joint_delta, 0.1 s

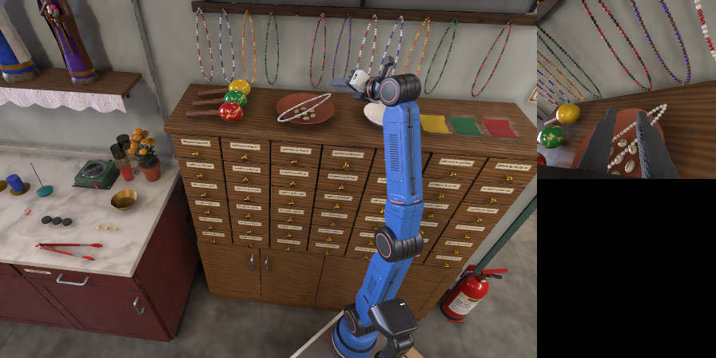R joints 21 -4 34 13 81 36, 729 -183 1517, 93 -12 -36, -34 -70 -63, 27. Camera 54 654 2055, 57 -45 -69, -62 -79 0

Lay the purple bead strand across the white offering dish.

R540490531524447391500
